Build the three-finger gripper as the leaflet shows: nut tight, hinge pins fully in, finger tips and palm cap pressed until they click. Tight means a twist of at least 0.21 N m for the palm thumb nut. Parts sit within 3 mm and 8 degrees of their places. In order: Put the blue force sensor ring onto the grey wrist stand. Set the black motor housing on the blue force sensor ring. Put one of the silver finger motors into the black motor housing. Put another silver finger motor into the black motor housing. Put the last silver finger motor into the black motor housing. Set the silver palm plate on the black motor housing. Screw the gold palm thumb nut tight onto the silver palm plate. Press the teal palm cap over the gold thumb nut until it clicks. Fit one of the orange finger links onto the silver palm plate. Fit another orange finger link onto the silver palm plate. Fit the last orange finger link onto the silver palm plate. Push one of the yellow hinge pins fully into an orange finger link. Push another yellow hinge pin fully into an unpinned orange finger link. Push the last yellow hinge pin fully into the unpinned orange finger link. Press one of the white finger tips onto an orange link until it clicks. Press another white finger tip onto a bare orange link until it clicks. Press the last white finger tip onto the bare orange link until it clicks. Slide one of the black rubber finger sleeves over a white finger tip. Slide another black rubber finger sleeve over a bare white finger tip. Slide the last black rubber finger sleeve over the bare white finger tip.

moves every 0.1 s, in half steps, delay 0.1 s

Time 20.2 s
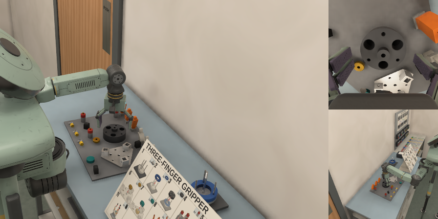C531 R466740600500600500600500494116e385690561

R500528500
R500514500
hold
hold
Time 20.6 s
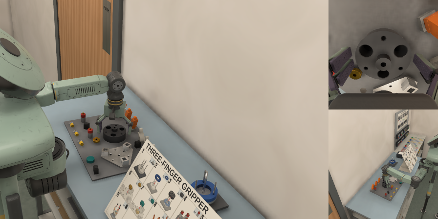C531 R466745600500600500600500494117e385692561

R500498500500502500472
R500500500
hold
hold
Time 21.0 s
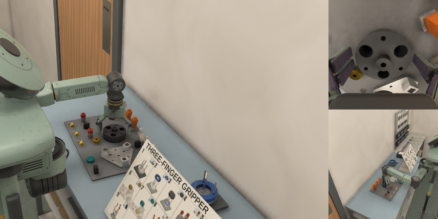C531 R466745600500600500600500493109e385692561

hold
hold
hold
hold
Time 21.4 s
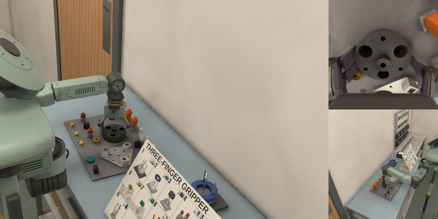C531 R466745600500600500600500493100e385692561

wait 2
R500488500
R503472497
R511446489
R523428475
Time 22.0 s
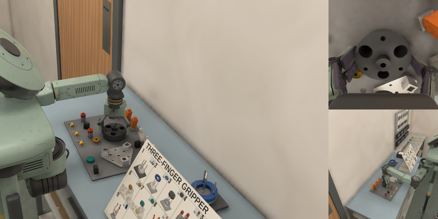C531 R467741599500600500600500493099e386690561

R548422455
R571426432
R586442416
R589460413
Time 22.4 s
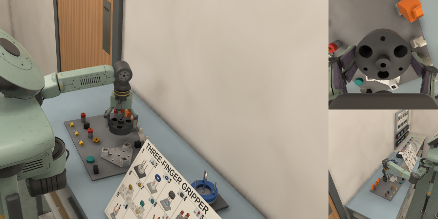C531 R478726588500600500600500493099e395681562

R594466408
R597470406498498499500
R594472408
R594472408
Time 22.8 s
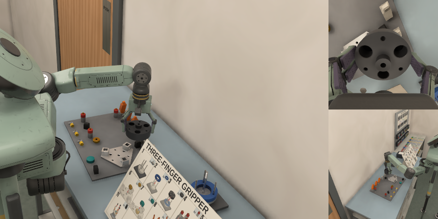C531 R498719569500600500600500494099e411674564

R595470406e593464493
R594470410e595464487
R594470408e602470483
R595470406e611498487
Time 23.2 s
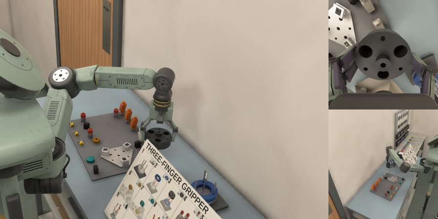C531 R517713550500600500600500494099e433667562

R594472408e613506482
R594472410
R592470409
R587472412
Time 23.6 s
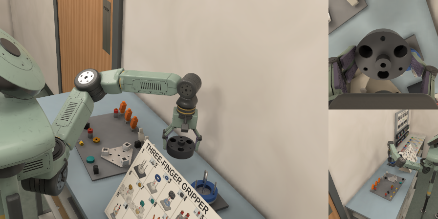C531 R537707530499600499600501494099e457666556

R580482421
R568494436
R548514455
R528530475
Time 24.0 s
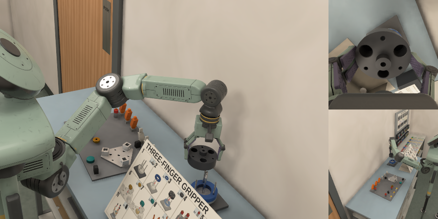C531 R553705514499600500600501494100e472665546

R513534489
R504524499
R499510502
hold
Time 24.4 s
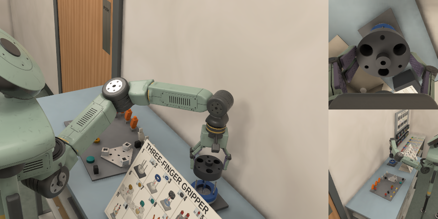C531 R556711512500600500600500494099e474668546

hold
hold
R500492500498502501500
R500488500496504501500
R500490500
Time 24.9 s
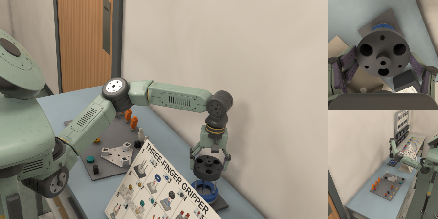C531 R556710512500600498600500493099e474668546

hold
R500498500
hold
hold
R500502500
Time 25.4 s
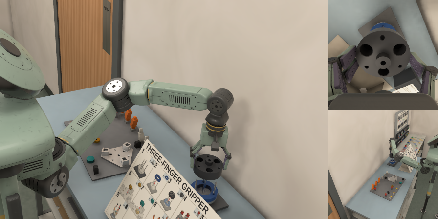C531 R556709512500600497600500492099e474668546

R500508500
R500510500
R500510500
R500512500
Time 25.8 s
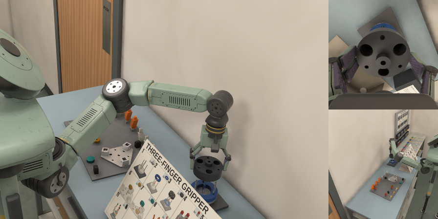C531 R556712512500600498600500493099e474669547

R500518500
R500524500
R498528499
R498524499
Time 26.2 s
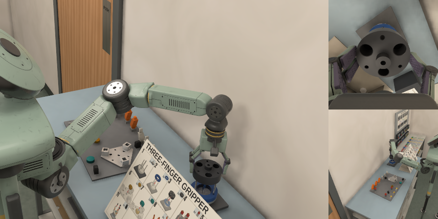C531 R556717512500600498600500493099e474671548

R500514500
R500504500
R500500500
hold
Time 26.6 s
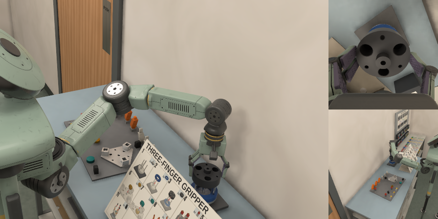C531 R556719512500600498600500493099e474672549

hold
R500508500
R500522500
R500536500
R500544500
R500540500
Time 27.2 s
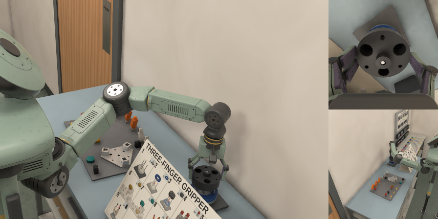C531 R556724512500600498600500492099e474675550

R500534500
R500524500
R500516500
R500506500
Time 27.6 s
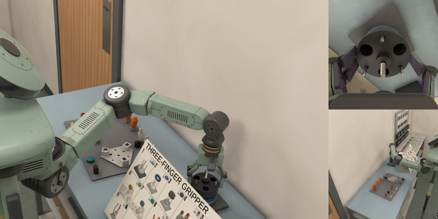C531 R556731512500600497600500493099e474677551

hold
hold
R500504500500500500517
hold
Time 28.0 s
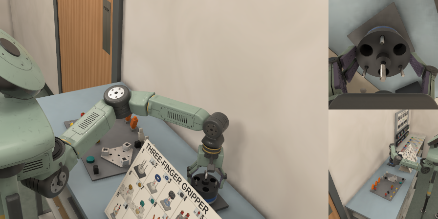C531 R556731512500600498600500493101e474678551

hold
hold
hold
hold
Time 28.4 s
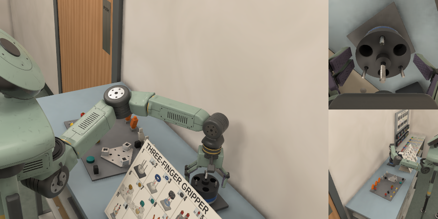C531 R556732512500600498600500493117e474678551

R500494500
R500482500
R500462500
R500438500
R490420507500500500460
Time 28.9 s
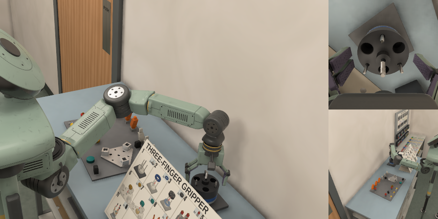C531 R556726512500600498600500493117e474674550

R474412518500500500460
R451426536500500500460
R424450556500500500460e421470530
R404476571501500502460
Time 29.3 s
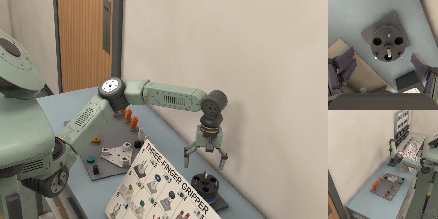C531 R548710517500600498600499492101e463667553

R394496574501500502460
R394510574499500502460
R393516578499498502460
R394516576499500502462
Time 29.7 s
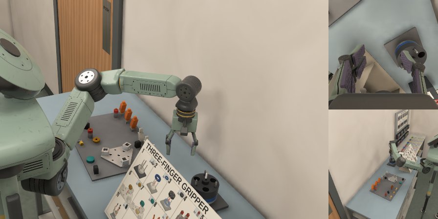C531 R527709533500600498600499493064e440669562

R391518578
R391518580
R393518578501498502500
R393518578
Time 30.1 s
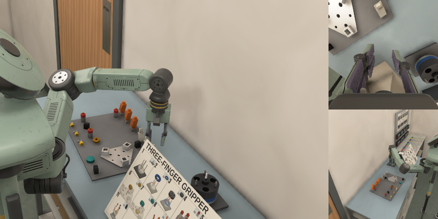C531 R504712549500600498600499493031e415675565

R394518576e389526488
R394516576500500500500e388500469
R394516576e394500462
R391516578e403506461
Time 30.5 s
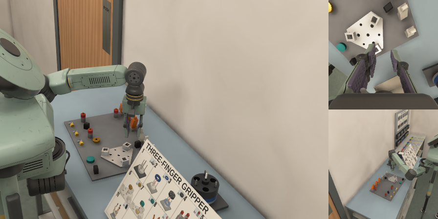C531 R482716565501600499600499493031e391678560

R396518577501500502500e415496456
R396516577e421500455
R394516574502500501500
R402518570e442512463
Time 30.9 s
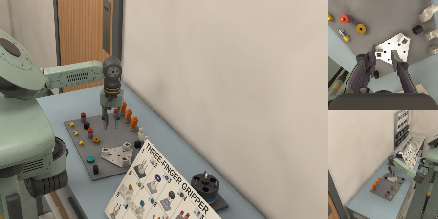C531 R460719581500600499600500493031e375680551

R414522563e456492463
R435526548e468498472
R454536533
R474538518
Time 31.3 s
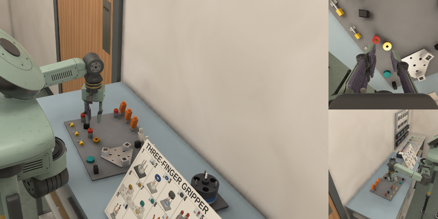C531 R443724593501600499600499493031e367681546

R492530508
R499518502
hold
hold
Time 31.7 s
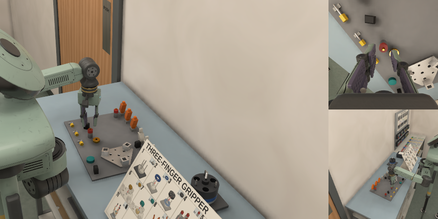C531 R441730595500600500600500493031e366684546

hold
hold
R500510500
R500520500
R500532500
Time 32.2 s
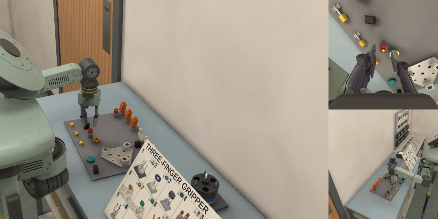C531 R441731595500600500600500493031e366684546

R500538500
R500532500
R500520500
R500508500
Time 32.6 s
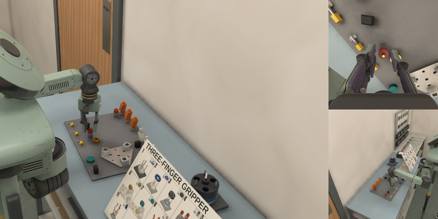C531 R441738595500600500600500493031e365688546

hold
hold
R500500500500500500478
R500502500
hold
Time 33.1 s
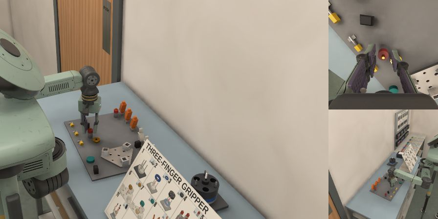C531 R441738595500600500600500493030e365688546

hold
hold
hold
hold
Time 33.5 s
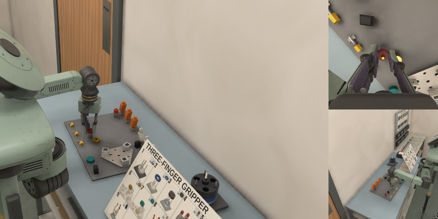C531 R441739595500600500600500493020e365688546

hold
R500488500
R504472499
R521450491
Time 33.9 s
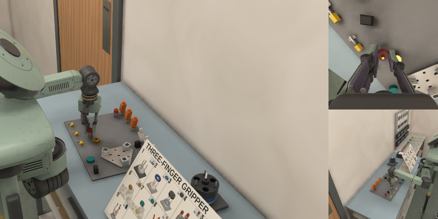C531 R441736595500600500600500493020e366687546

R543436481
R573438462
R597452444
R609468431
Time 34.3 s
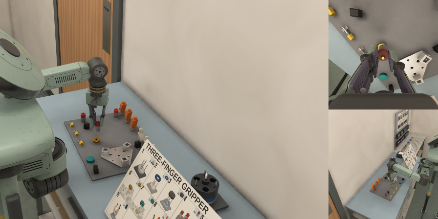C531 R455724587500600500600500493020e374679551

R611476423e569462529
R610480418500498500500e575460527
R608480418e580462524
R609480416e588478529
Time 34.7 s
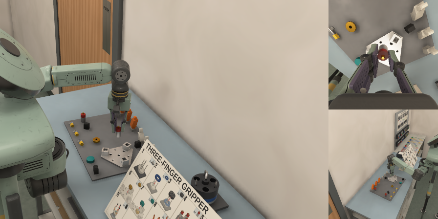C531 R478719571499600501600501494020e390671556

R610480412e598498536
R605480413e602496528
R605480413e610496522
R606480411e618500516
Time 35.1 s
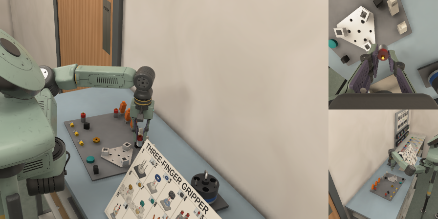C531 R500715552499600500600501494020e412669562

R604482411e619494504
R601482412e618492493
R602480408e627504490
R604480409e625500477
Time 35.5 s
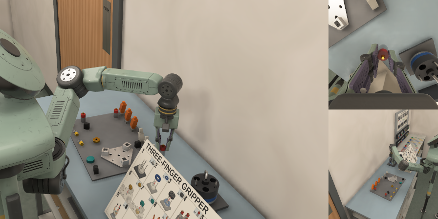C531 R522711533499600500600501494020e439668562

R604480409499498498500
R602480410
R597484411
R589498419
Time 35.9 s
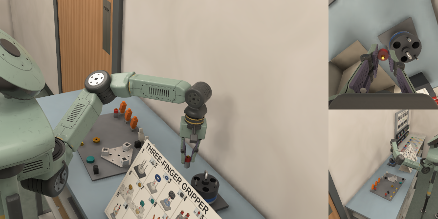C531 R543707514499600499600501495020e464666552

R577514432
R552534456501500498500
R529548477
R510542493
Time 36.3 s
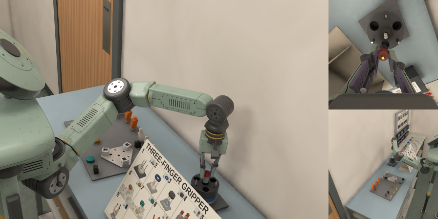C531 R555713503499600500600501495020e477668544

R502528499
R499514502
hold
hold
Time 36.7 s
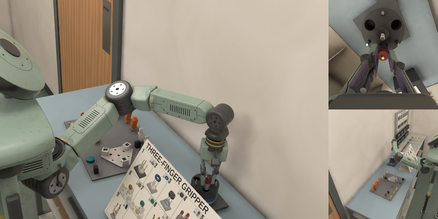C531 R556717503500600500600500495020e477670545

hold
R500504500
R500508500
R500510500
R500510500
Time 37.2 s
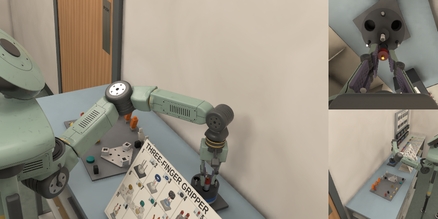C531 R556718503500600500600500495020e477670546

R500514500
R500520500
R500524500
R500524500
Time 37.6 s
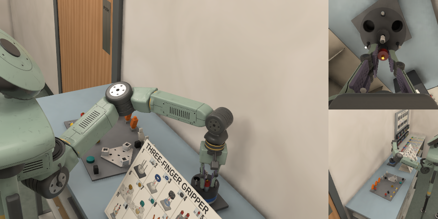C531 R556722503500600500600500495020e477672547

R500520500
R500516500
hold
hold
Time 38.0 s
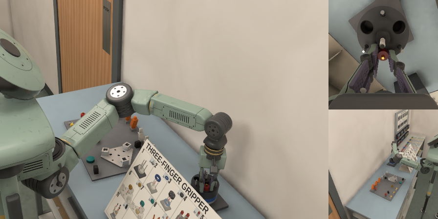C531 R556726503500600500600500495020e477673547

R500502500500500500510
R500502500500500500508
hold
hold
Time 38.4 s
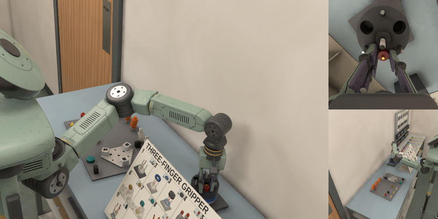C531 R555726503500600500600500495028e477674547

R500498500
R500488500
R498472501
R490446507
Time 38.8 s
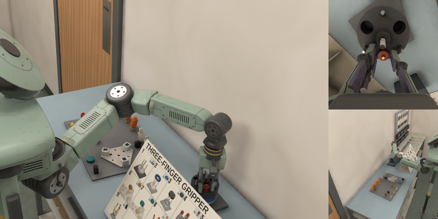C531 R555724504500600500600500495028e477672547

R476426520500500500503
R451424542500498500500
R426436565
R407460582499498502500
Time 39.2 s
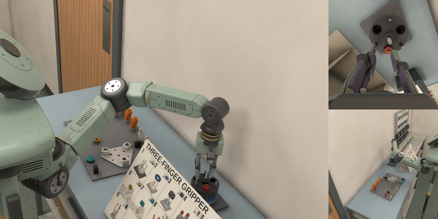C531 R548710510500600500600500496031e466666551

R397482587499498502500
R394502589499496502500
R394510589499496502500e379512541
R396516589499496502500
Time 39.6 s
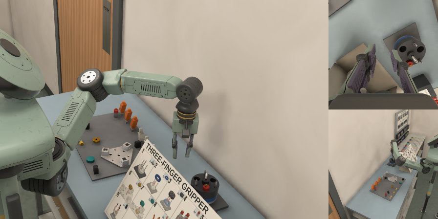C531 R527707528501600500600499498031e442667561

R393516593501496502500
R395518593501496502500
R398516592499496502500
R396516591499496502500
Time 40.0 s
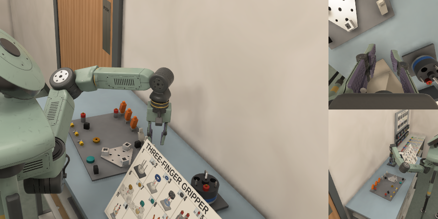C531 R505710547500600500600500501031e417674565

R395516593499496502500e391526490
R395518593499496502500e389502473
R398516592502496501500e401502468
R397516594502496501500e410504465
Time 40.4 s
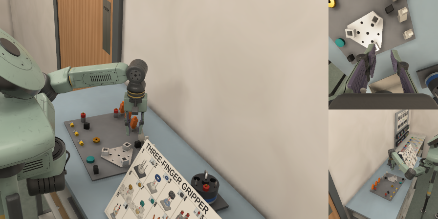C531 R484713566500600499600500504031e394677561

R397516596500496500500e420498461
R401516595499496502500e435500465
R398514596501494502500
R403516595e456512477
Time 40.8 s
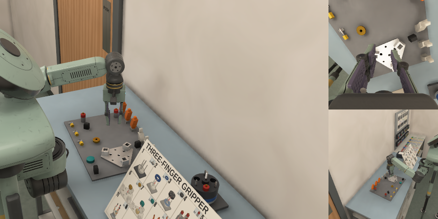C531 R462716586500600499600500507031e379679554

R404516598502496501500e464494473
R406516600e476496481
R411514598502496501500
R420518594
